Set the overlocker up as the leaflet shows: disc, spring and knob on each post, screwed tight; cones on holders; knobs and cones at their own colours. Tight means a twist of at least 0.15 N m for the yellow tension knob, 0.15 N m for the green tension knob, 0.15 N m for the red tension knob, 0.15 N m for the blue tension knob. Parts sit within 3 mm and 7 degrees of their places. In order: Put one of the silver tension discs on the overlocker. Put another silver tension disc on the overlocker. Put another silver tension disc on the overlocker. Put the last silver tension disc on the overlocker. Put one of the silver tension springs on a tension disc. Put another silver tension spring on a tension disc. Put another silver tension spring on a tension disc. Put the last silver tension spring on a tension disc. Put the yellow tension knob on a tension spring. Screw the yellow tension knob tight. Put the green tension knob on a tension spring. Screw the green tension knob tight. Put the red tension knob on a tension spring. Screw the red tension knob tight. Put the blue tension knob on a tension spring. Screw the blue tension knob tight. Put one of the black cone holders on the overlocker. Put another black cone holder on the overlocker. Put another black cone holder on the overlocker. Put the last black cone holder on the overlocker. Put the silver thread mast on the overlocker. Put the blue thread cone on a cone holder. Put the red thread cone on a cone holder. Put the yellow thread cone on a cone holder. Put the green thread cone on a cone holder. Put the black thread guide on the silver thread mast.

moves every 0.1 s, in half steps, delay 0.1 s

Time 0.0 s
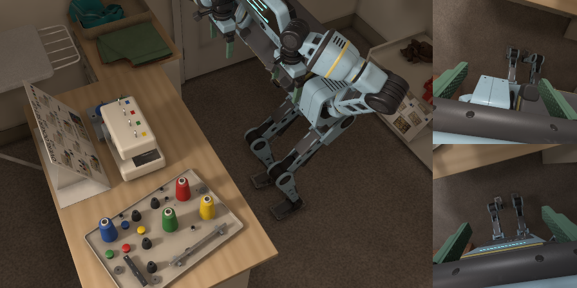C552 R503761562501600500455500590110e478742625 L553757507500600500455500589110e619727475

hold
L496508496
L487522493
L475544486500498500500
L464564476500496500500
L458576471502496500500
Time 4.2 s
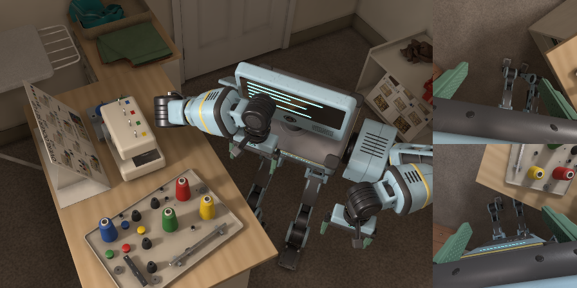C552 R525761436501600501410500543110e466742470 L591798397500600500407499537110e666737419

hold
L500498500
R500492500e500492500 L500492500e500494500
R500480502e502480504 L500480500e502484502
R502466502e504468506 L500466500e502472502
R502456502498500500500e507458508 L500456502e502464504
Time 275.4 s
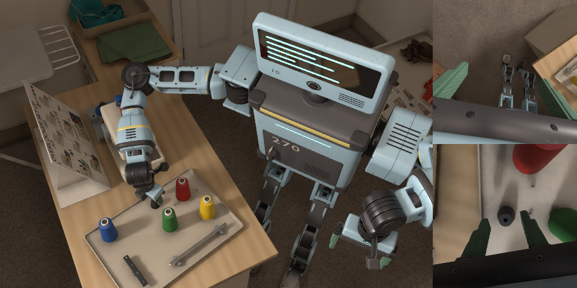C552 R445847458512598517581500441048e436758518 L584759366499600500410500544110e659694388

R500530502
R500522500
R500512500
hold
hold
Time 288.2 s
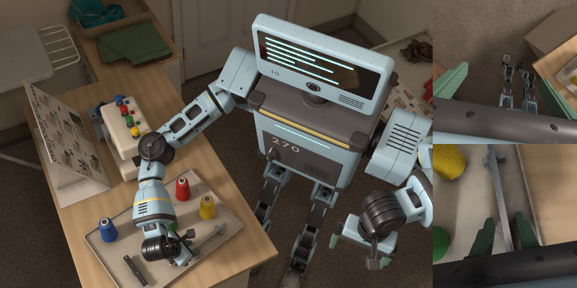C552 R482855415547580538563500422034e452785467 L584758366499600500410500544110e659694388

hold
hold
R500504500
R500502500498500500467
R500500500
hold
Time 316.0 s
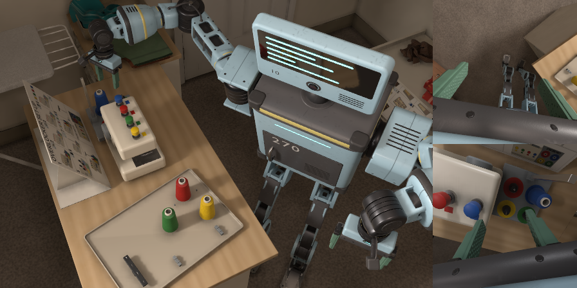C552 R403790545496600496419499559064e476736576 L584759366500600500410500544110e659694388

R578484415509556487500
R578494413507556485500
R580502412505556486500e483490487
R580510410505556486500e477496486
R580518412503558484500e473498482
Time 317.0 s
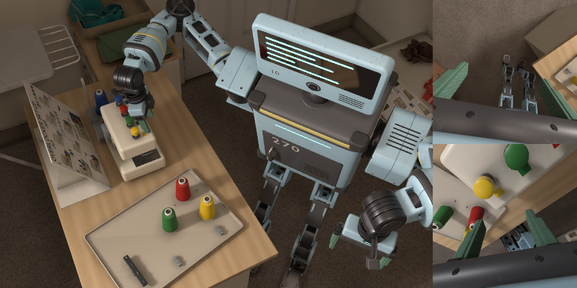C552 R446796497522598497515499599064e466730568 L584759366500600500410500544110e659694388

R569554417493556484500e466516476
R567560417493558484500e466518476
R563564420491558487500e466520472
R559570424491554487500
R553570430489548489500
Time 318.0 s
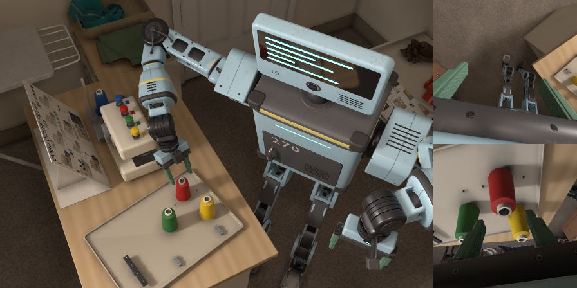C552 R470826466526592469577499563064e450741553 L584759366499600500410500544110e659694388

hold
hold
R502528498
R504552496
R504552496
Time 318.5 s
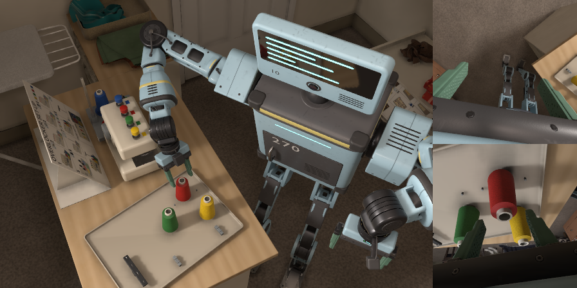C552 R470830466526591469577500563064e449742552 L584759366499600500410499544110e659694388

R502538498500502500500
R502520500
hold
R498500500
R498500500500500500460
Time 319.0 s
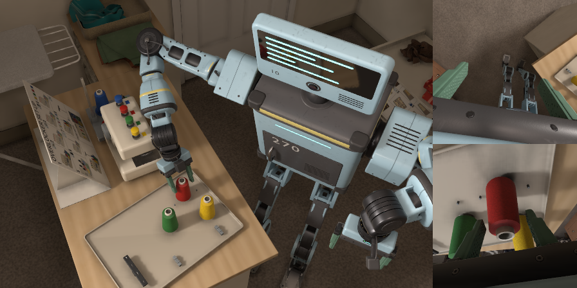C552 R471837466525591468578500563064e447746548 L584759366499600500410500544110e659694388

R500500500500500500460
R500500500500500500460
R500500500500500500460
R500500500500500500490
R500500500500500500490
R500500500500500500490
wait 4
R496470500
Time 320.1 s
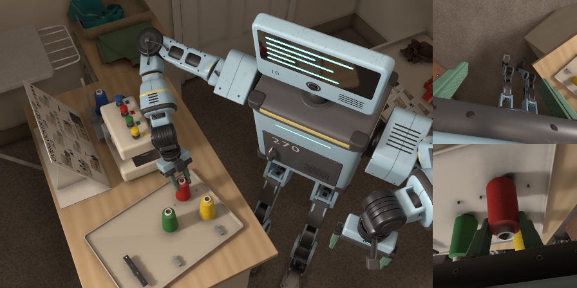C552 R471837466525591468578500563040e447746548 L584759366499600500410500544110e659694388

R490438503
R474410508500502500500e531462538
R457398511500506500500e539464545
R435394516500508500500e541468543
R423398521500510500500e539474540
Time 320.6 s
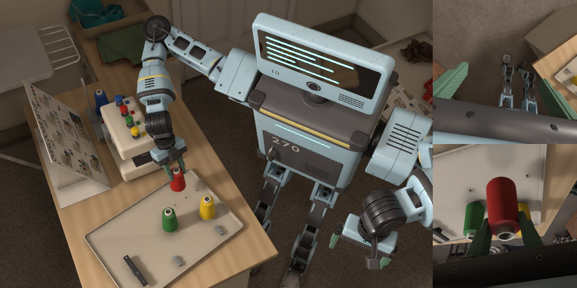C552 R465820467524591468579500561040e453739556 L584758366499600500410499544110e659694388

R415402524500514500500e534480534
R412408528500518500500e528488524
R408410530500518500500
R408412532500518500500
R406414534500518500500
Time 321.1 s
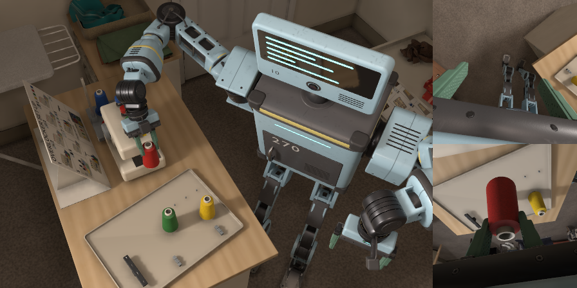C552 R442793474520591465587500550040e461734564 L584759366499600500410500544110e659694388

R406416538500518500500
R407418542502518500500e489504491
R407418544502520500500e483508485
R407418546500520502500
R407420550500518502500
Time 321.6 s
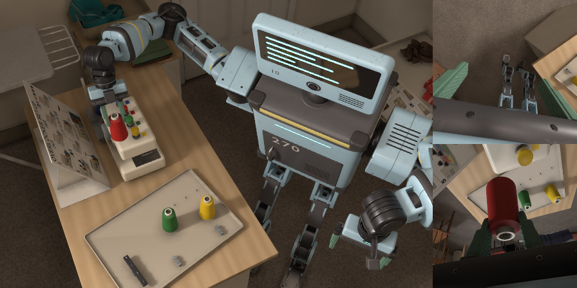C552 R417770485514591462594499534040e460734563 L584759366499600500410500544110e659694388

R410424556502518502500
R416428558502518500500
R439450546500514500500
R464472530500508502500e478514475
R476480524502506502500e480518477
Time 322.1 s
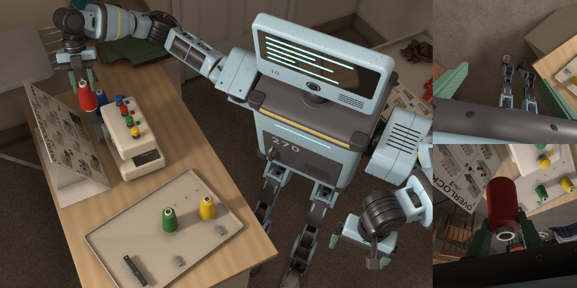C552 R396751499508591460598499519040e452735554 L584759366499600500410500544110e659694388

R477480522502506500500
R475482522502506500500
R475484522500506500500e489496481
R476482526500506500500e499476490
R473476546500508500500e510454497
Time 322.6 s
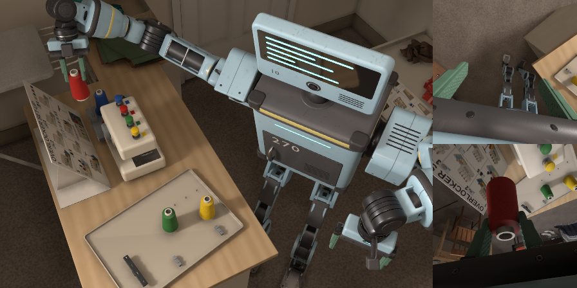C552 R389745506506591460599499514040e447736547 L584759366499600500410500544110e659694388

R466472564500510500500e518430495
R465474575500512502500e520424493
R478496584502516502500e516466507
R492522595502516502500e516510531
R503538578500512500500e519530541
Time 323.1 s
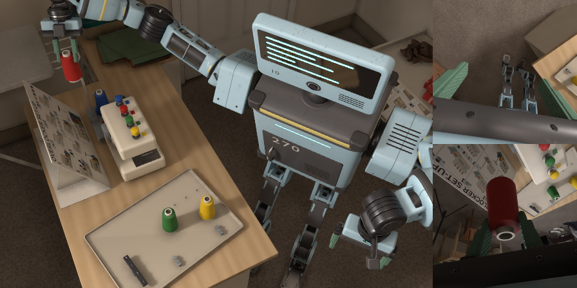C552 R382742525501592460600500502040e451726549 L584759366499600500410499544110e659694388

R509540549500510500500e523528545
R512542531502508500500e525524542
R514540527502508500500
R514542527500508500500
R516556529500508500500
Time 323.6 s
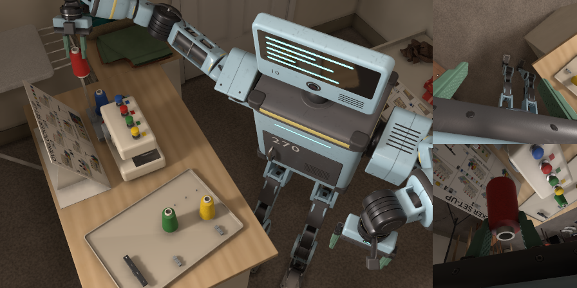C552 R384753537497592460600500493040e458732561 L584759366499600500410499544110e659694388

R518574531500510500500
R520588529500514498500
R522604527500516498500
R520618523500516500500
R517626519500516500500
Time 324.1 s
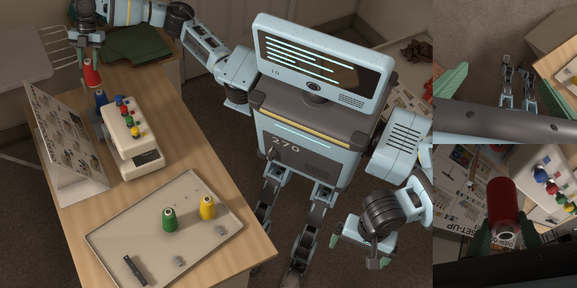C552 R389773544493592461599500483040e468738571 L584759366499600500410499544110e659694388

R513626515500516498500
R509614511500514500500
R507600508502510500500
R504586504502506500500
R502574502500504500500
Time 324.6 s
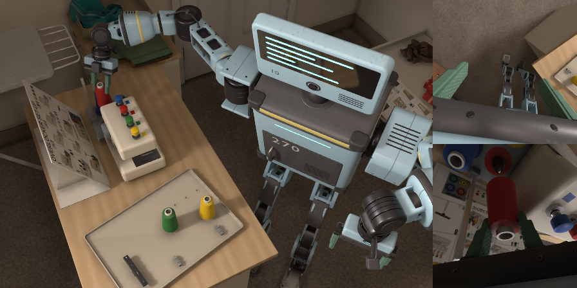C552 R392807548488592462595500470040e475747576 L584759366499600500410499544110e659694388

R500544500
R500514500
hold
hold
hold
R498502498
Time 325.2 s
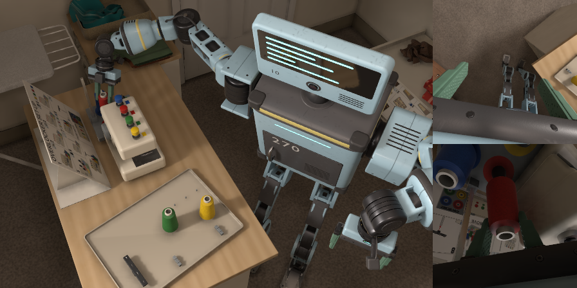C552 R392815548487592462595500469040e475749576 L584759366499600500410499544110e659694388

R498506496
R498508496
R500506498
R500510500
R500518500
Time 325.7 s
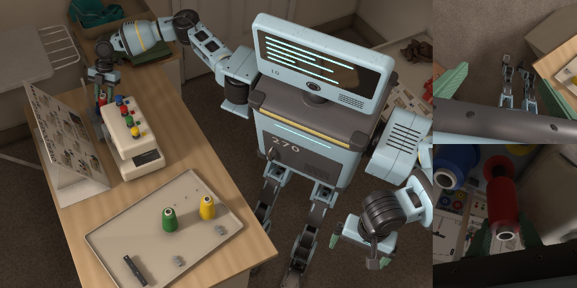C552 R392816547487592462595500469040e474750576 L584759366499600500410500544110e659694388

R500530500
R500536500
R500524502
hold
hold
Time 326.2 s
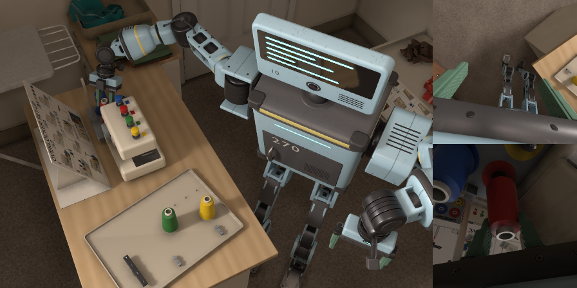C552 R392823547487592462595500469040e473752575 L584759366500600500410500544110e659694388

hold
R500518500e498514498
R500536498
R498536498
R500526500
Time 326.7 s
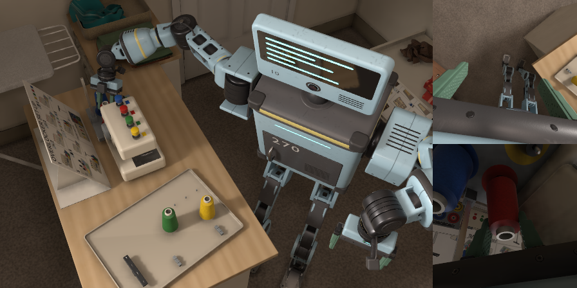C552 R392828547488592462595500469040e473754575 L584759366499600500410500544110e659694388

hold
hold
R500500500
hold
hold
R500500500500500500516
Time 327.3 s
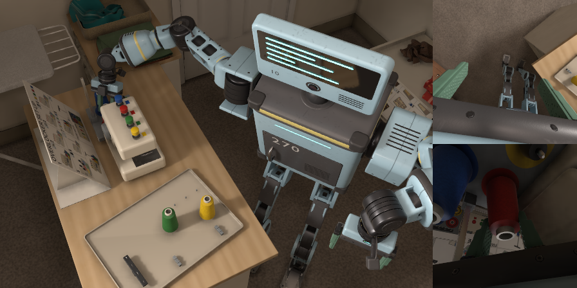C552 R392830547487592462595500469040e472755574 L584759366499600500410499544110e659694388

hold
hold
hold
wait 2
R500472500
R500444502
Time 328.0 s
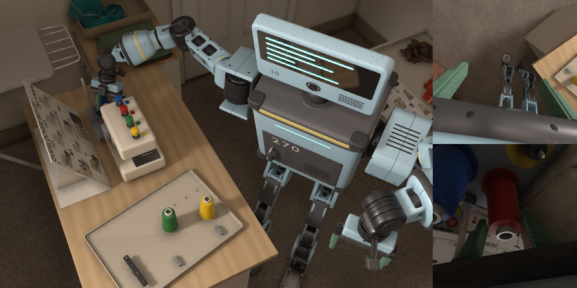C552 R392830547488592462595500469056e472754575 L584759366499600500410500544110e659694388

R501424516500498500500
R504414528500494500508
R514400533500488500500
R530392528500482500500
R548392505500474500500e533470518
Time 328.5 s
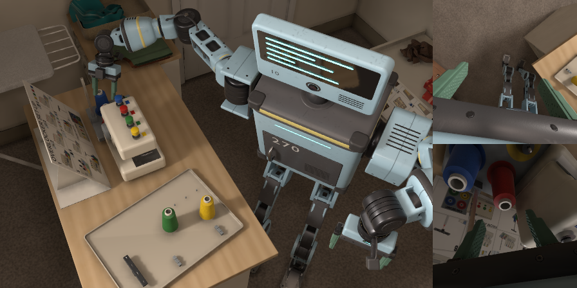C552 R393810552489592462596500473064e476748577 L584759366500600500410500544110e659694388

R565396480500466500500e535472518
R573408457500460500500e537474516
R578420443500456498500
R582430430500454498500
R585438424500454498500
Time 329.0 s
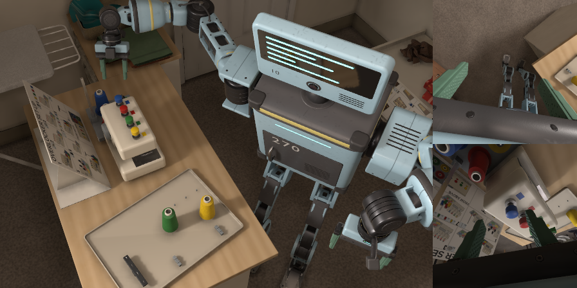C552 R410783546501592461600501504064e485740581 L584759366500600500410500544110e659694388

R585448418500456498500
R584456414498456498500e502498500
R584464410498454498500e492504497
R584470406498454498500e482502493
R584476406500456498500e471498488
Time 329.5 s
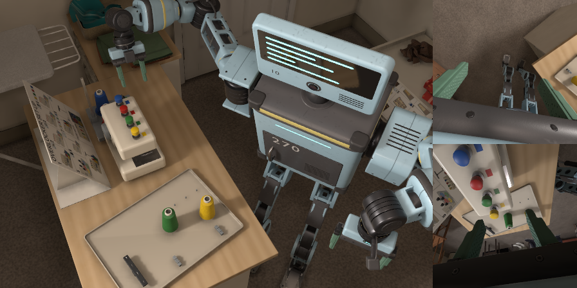C552 R432770524517592465590500544064e488737582 L584759366500600500410500544110e659694388

R584482404500456498500e461500483
R584490402498454498500e448502475
R584496402498454498500e438504466
R582504402498456498500e425506455
R580514402498456498500e414510442
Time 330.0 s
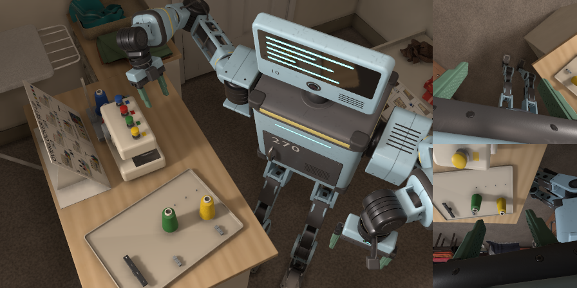C552 R456765497531592476562500579064e472737574 L584759366500600500410500544110e659694388

R578520401498454498500e403514426
R578532403500454498500e398520409
R574542407500456498500e398536391
R570552409498456498500
R564564414498456498500
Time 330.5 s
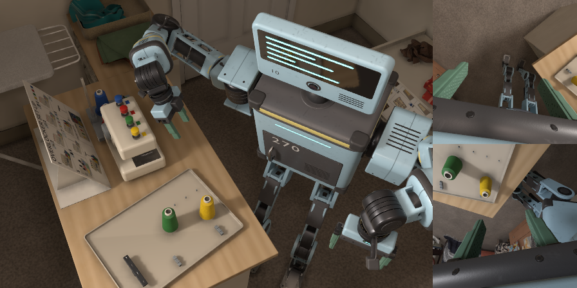C552 R474772474538592489529499596064e451742554 L584759366500600500410500544110e659694388

R561576422500456498500
R554588432500456498500
R544598443498456500500
R535608454498458500500
R526612464498462500500
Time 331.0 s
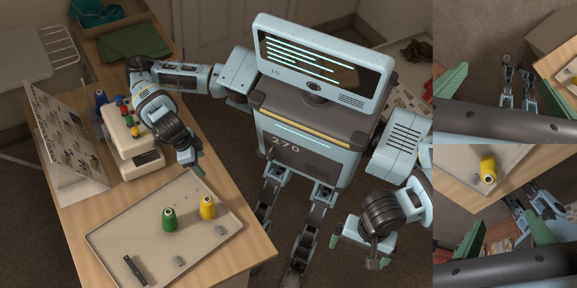C552 R489793455540591506488499599064e436757521 L584759366500600500410500544110e659694388

R516606477498468500500
R511594485500474500500
R505584492500484500500
R504572496498490500500
R500542498
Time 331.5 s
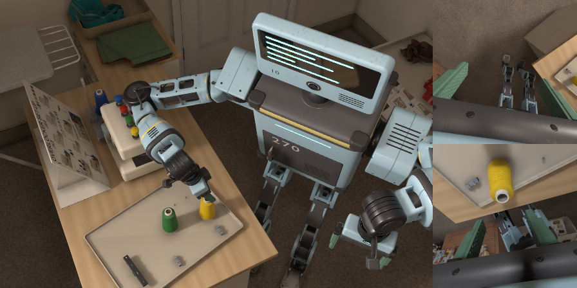C552 R494820449538591516461499592064e437772508 L584759366499600500410500544110e659694388

R500514500
R500500500500500502500
hold
hold
R498520500
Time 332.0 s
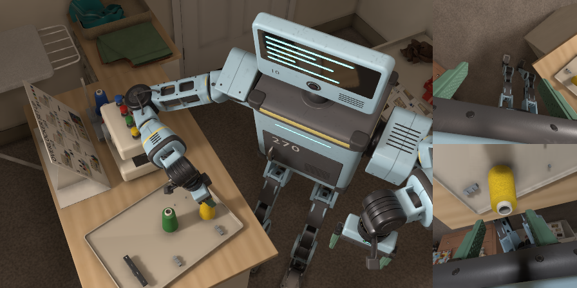C552 R494826448537591517459500591064e438774508 L584759366499600500410500544110e659694388

R496538500
R498544502
R498538502
R498530502
R500520500
